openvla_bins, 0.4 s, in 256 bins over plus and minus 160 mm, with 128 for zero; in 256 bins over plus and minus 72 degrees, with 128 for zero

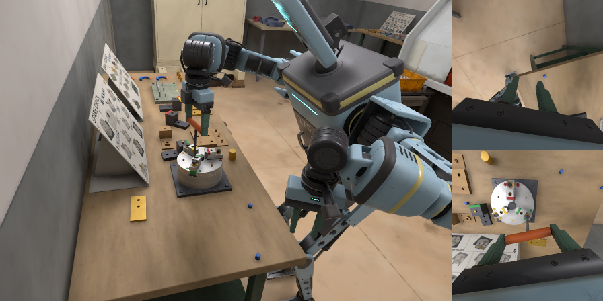R -90 -78 891, -8 84 53, 53 49 -70, 89. L 172 173 654, -7 84 53, -97 -18 16, 36. Base. Camera 661, 8 -85 -53

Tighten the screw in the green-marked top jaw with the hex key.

127 137 133 126 148 141 183 128 128 128 128 128 128 83 128 128 128
